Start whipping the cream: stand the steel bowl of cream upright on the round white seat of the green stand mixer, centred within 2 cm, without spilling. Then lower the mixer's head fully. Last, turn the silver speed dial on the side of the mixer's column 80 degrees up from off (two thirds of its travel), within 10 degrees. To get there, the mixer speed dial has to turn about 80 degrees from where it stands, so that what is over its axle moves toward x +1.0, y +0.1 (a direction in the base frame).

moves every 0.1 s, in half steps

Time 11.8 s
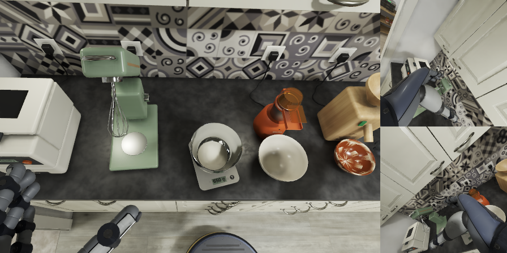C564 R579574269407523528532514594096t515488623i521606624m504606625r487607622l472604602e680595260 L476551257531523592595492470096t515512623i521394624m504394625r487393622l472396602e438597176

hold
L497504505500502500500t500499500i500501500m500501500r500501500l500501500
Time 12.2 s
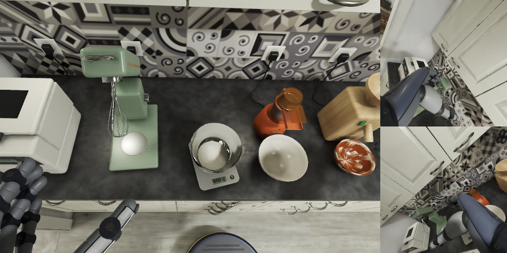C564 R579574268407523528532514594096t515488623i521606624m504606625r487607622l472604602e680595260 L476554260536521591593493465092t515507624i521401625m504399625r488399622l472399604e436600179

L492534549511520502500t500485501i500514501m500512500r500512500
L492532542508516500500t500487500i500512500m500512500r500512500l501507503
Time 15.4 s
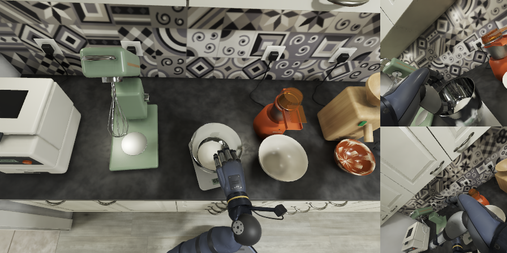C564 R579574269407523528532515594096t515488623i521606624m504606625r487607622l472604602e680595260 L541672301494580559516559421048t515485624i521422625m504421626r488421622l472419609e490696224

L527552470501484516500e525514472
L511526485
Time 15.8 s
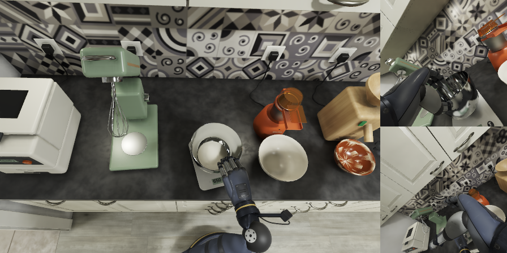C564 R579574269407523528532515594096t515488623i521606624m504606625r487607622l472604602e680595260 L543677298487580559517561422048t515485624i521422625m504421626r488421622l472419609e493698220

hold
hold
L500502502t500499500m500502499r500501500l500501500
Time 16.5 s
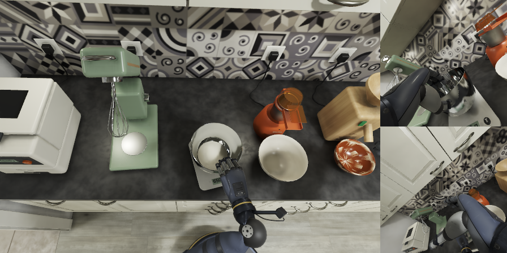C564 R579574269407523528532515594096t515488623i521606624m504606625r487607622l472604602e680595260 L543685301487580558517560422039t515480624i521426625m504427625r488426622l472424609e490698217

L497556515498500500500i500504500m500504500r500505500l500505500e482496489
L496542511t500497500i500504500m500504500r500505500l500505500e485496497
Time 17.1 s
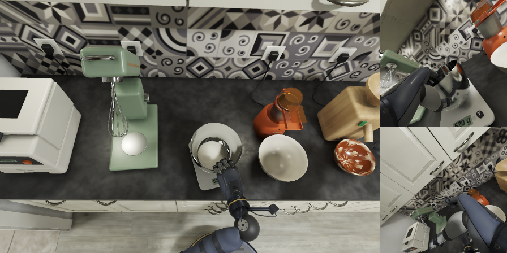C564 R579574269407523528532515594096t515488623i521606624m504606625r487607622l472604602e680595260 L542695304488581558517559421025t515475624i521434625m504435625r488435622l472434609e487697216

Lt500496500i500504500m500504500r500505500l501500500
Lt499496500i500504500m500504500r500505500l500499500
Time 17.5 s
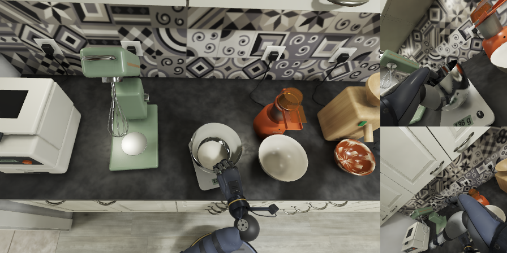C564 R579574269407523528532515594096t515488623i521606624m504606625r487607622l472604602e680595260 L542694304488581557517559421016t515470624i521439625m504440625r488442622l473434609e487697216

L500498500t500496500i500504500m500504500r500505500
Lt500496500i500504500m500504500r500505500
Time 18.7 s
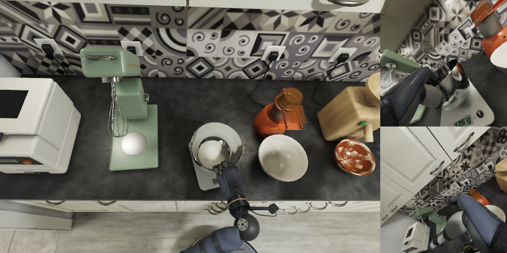C564 R579574269407523528532515594096t515488623i521606624m504606625r487607622l472604602e680595260 L542694304488582556517558420002t516465624i521446624m504450622r488449622l472434609e488697216

L500470500500500500500t501476490i500509497m500501500r500504498
L500462498t501472488i500511496m500502500
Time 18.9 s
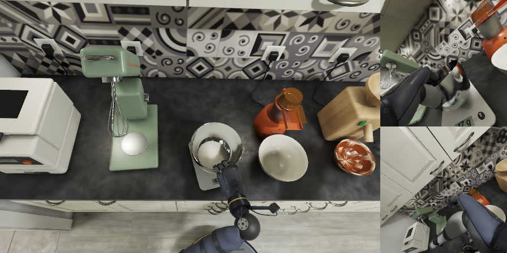C564 R579574269407523528532515594096t515488623i521606624m504606625r487607622l472604602e680595260 L542692304488582555518557419002t516466624i521446624m504451622r488450622l473435609e488698217

L500460498502500502500t502469486i499513495m500503499l500503499
L500460498
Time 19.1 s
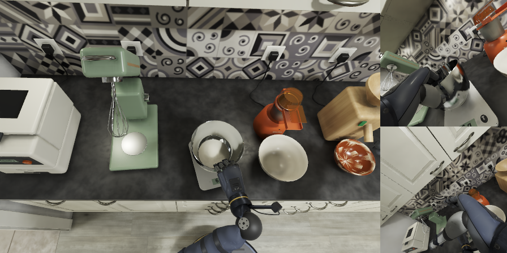C564 R579574269407523528532515594096t515488623i521606624m504606625r487607622l472604602e680595260 L542688304488583555518556419001t516465624i521447624m504452622r487450622l473436609e490698219

L502472498t501470486i499512495
hold
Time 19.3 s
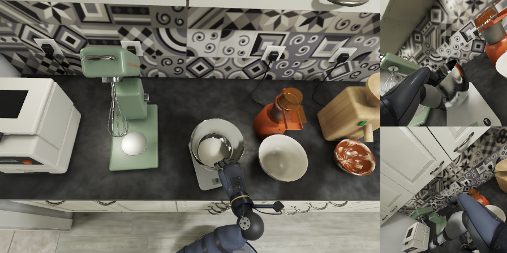C564 R579574269407523528532515594096t515488623i521606624m504606625r487607622l472604602e680595260 L542685304488583555518556419000t516465624i520447624m504452622r487450621l472437609e491698220

L500494498
hold
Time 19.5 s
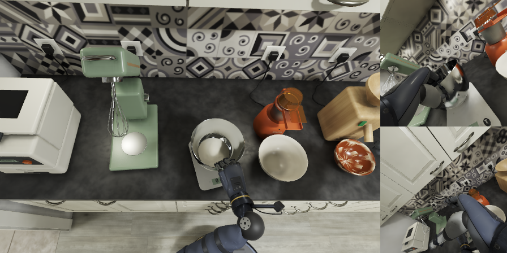C564 R579574269407523528532515594096t515488623i521606624m504606625r487607622l472604602e680595260 L542685304488583555518556419000t517464624i521447624m504452622r487450621l472437609e491698220

hold
hold
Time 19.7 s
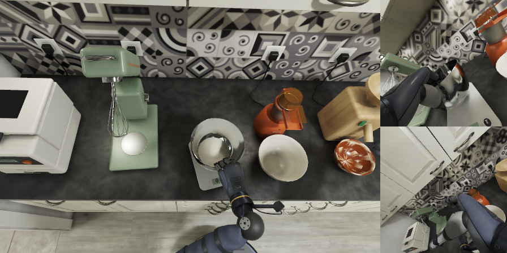C564 R579574269407523528532515594096t515488623i521606624m504606625r487607622l472604602e680595260 L542685304488583555518556419000t517464624i521447624m504452622r487450621l472437609e491698220

L488496502504494501500
L475494507505488503500
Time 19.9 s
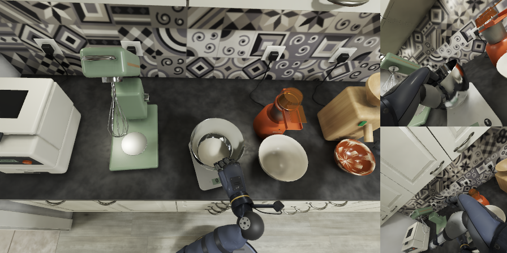C564 R579574269407523528532515594096t515488623i521606624m504606625r487607622l472604602e680595260 L541685304487583555519556419000t517464624i521447624m504452622r487450622l472437609e491698220

L461494510505482503500e495498507
L452494514504478501500e496498509
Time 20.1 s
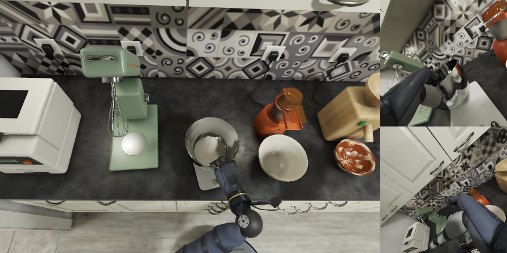C564 R579574269407523528532515594096t515488623i521606624m504606625r487607622l472604602e680595260 L537685305483582554524557421000t517464624i521447624m504452622r487450622l472437609e491698221

L441494520504472501500t500471487i499511496r501504498l501501500e500498508
L431492524504468501500e502496512
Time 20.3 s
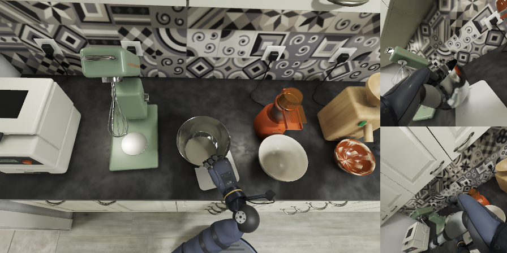C564 R579574269407523528532515594096t515488623i521606624m504606625r487607622l472604602e680596260 L530685307478583552532557424000t516464624i521447624m504452622r487450622l473437609e491697222

L428492527504466501500e501494516
L424492530502466502500
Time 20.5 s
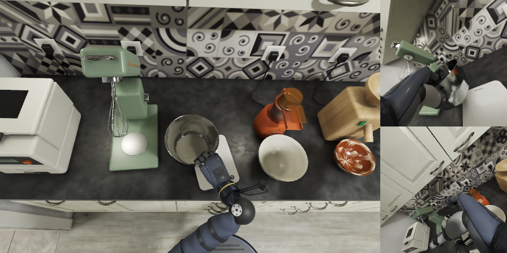C564 R579574269407523528532515594096t515488623i521606624m504606625r487607622l472604602e680595260 L522684310472583549541556429000t516464624i520446624m504452622r488450622l473437609e491697223

L423492532503466504500
L423494534503466504500
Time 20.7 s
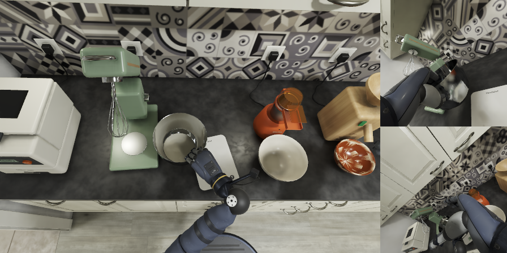C564 R579574269407523528532515594096t515488623i521606624m504606625r487607622l472604602e680595260 L513684314466583545550556434000t516464624i520446624m504452622r488450621l473437609e491696225

L424496538503466504500t499472487m501502498r501505498l500501500e501490533
L424494540505466503500e499486537
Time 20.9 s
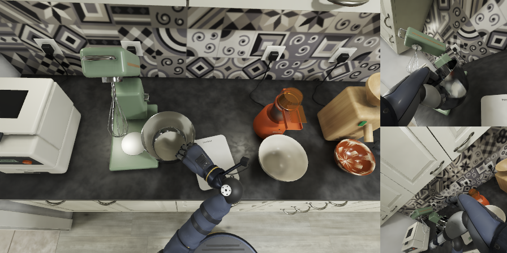C564 R579574269407523528532515594096t515488623i521606624m504606625r487607622l472604602e680595260 L505684318461583540558556441000t516464624i520446624m504452622r488450622l473437609e491695229

L425494542505468503500e500484539
L427496543503470504500e502482540
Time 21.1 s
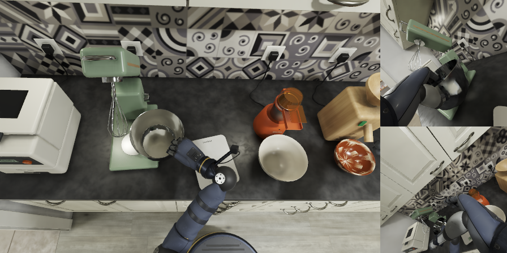C564 R579574269407523528532515594096t515488623i521606624m504606625r487607622l472604602e680595260 L496684322456583536565556449000t516464624i520446624m505452622r488450622l473437609e491694233

L430498545503470504500r500503498e503480544
L430496545503470504500
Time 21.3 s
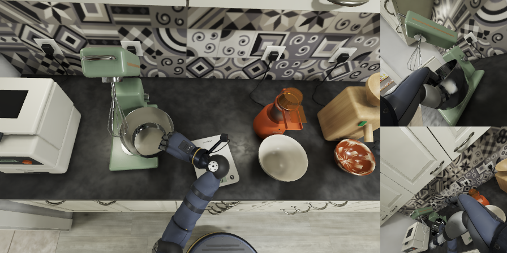C564 R579574269407523528532515594096t515488623i521606624m504606625r487607622l472604602e680595260 L488684327453583530571556457000t516464624i520446624m505452622r488450622l473437609e492692238

L433498542503472504500
L440500537503474504500
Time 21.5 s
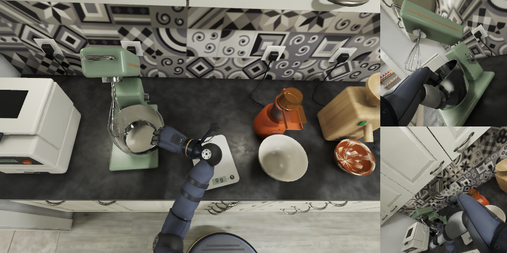C564 R579574269407523528532515594096t515488623i521606624m504606625r487607622l472604602e680595260 L480685332450583525575556465000t516464624i520446624m505452622r487450621l473437609e492690242

L456512525501482504500t499472487r501505498
L475524515501490504500
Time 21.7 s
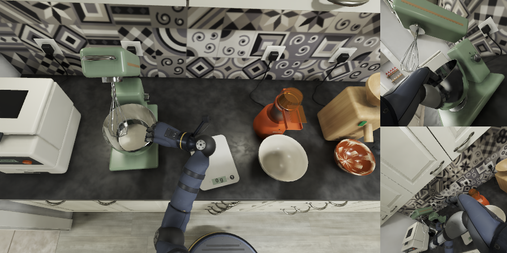C564 R579574269407523528532515594096t515488623i521606624m504606625r487607622l472604602e680595260 L474686335448583521578556471000t516464624i520446624m505452622r487450621l473437609e493688246

L491526506
L498520500501498504500
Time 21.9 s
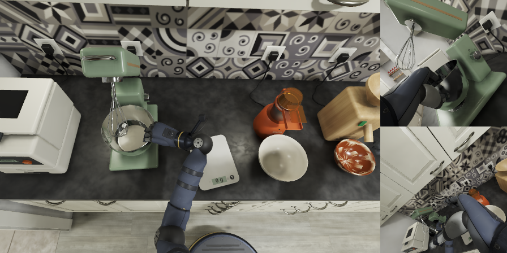C564 R579574269407523528532515594096t515488623i521606624m504606625r487607622l472604602e680595260 L473690336448583520578556473000t516464624i520446624m505452622r487450622l473437609e493688246

L502510498r501503498
L504500497
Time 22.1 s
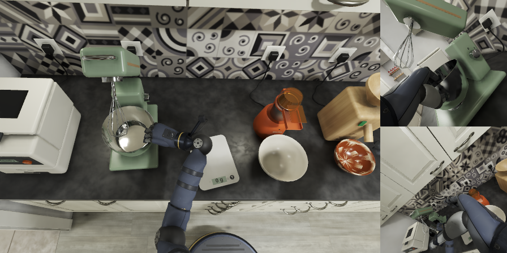C564 R579574269407523528532515594096t515488623i521606624m504606625r487607622l472604602e680595260 L473691336448583520578556473000t516464624i520446624m505452622r487450622l473437609e494688245

hold
L502498498501500504500t499472487i500511495r501505497l500502500
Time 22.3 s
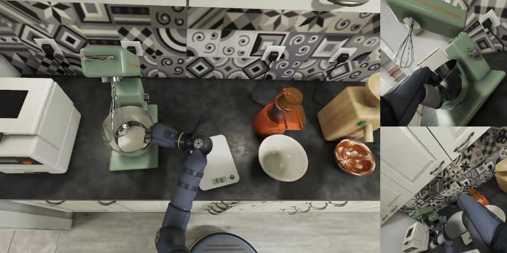C564 R579574269407523528532515594096t515488623i521606624m504606625r487607622l472604602e680595260 L473691336448583520578556473000t516464623i520447624m505451622r488450621l473437609e494688245

L500500498498500502500t498479492i500508497m500502499r501504498l500501500
Lt499493498i500503499m500501500r500501500
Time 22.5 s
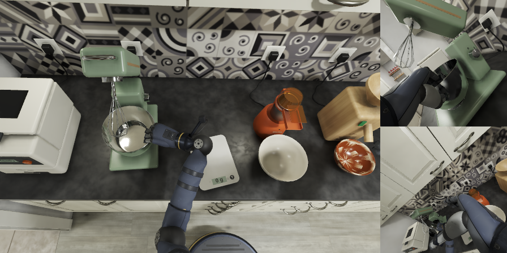C564 R579574269407523528532515594096t515488623i521606624m504606625r487607622l472604602e680595260 L473691336448583519578556473000t516464623i521447624m505451622r488450621l473437609e494688245

L502496500t500501500i499499500m500499500r500499500l500499500
L502496500t500502500i499498500m500498500r500498500l500497500
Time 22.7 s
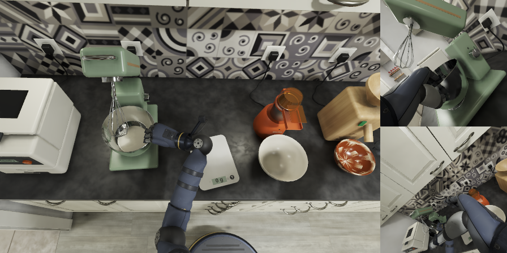C564 R579574269407523528532515594096t515488623i521606624m504606625r487607622l472604602e680595260 L473691336447583519578556472002t516465624i521445625m505451622r488449622l473437609e494688246

Lt500503500i500497500m500496500r500496500l500497500
Lt499503500i500497500m500495500r500495500l500496500
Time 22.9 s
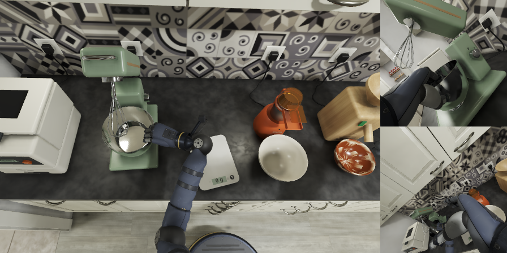C564 R579574269407523528532515594096t515488623i521606624m504606625r487607622l472604602e680595260 L473691336447583519578556473006t516467624i520443625m505449622r488447621l473435609e494688246

L502496498t499512500i501487500m500487501r500484500l500489500
L504480497t499516500i500480500m500482502r500481500l500487500
